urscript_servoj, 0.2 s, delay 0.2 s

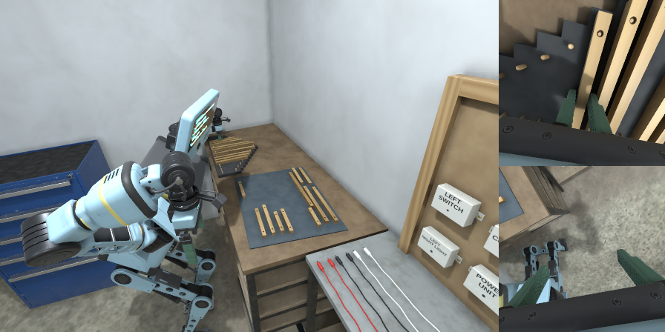R joints 66 137 1 111 144 -105 15, 272 -419 283, 0 0 -100, 0 -100 0, 110. L joints 107 111 -68 71 95 -96 -26, 224 785 30, 1 0 -100, 22 -98 0, 21. Torso joints 276. Base. Camera 429 -890 759, -1 87 -50, 100 -4 -8
servoj([1.1475, 2.3991, 0.0154, 1.9329, 2.5060, -1.8315, 0.2632]) # right
rq_move(0) # right
servoj([1.8603, 1.9308, -1.1881, 1.2335, 1.6573, -1.6799, -0.4467]) # left
rq_move(207) # left
set_torso([0.276])
set_base([0.000, 0.000, 0.0000])

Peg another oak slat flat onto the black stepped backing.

servoj([1.8370, 1.9270, -1.0686, 1.2355, 1.6335, -1.7740, -0.4389]) # left
set_base([0.000, 0.000, 0.0002])
